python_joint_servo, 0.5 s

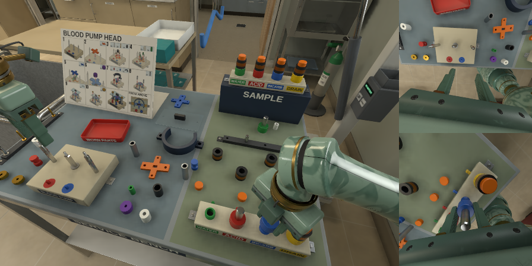R joints 58 35 -63 135 126 -147 -163, 325 -132 935, 0 0 -100, -78 -62 -1, 35. L joints 102 75 -79 117 145 -130 -110, 399 366 1082, 0 0 -100, -35 -94 0, 47. Torso joints 327. Base. Head 5 45. Camera 151 7 1365, 70 6 -71, 9 -100 0
right.servo_j([1.005, 0.618, -1.095, 2.349, 2.203, -2.561, -2.838])
right.gripper.move(0.035)
left.servo_j([1.774, 1.306, -1.370, 2.036, 2.538, -2.269, -1.924])
left.gripper.move(0.047)
torso.move(0.327)
base.move(0.000, 0.000, 0.000)
head.move(0.086, 0.785)

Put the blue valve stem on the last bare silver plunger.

right.servo_j([0.896, 0.606, -1.069, 2.322, 2.094, -2.570, -2.901])
right.gripper.move(0.024)
left.servo_j([1.773, 1.306, -1.370, 2.035, 2.537, -2.268, -1.926])
